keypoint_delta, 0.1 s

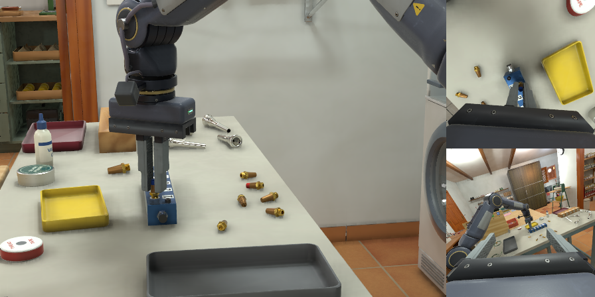R 472 12 912, -99 7 9, 10 22 97, 110. L -102 300 999, -2 100 3, -94 -3 35, 9. Camera 353, 0 25 97, 100 2 0

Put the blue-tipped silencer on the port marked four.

R500500500500500500500500500 L500500502506500485492499510
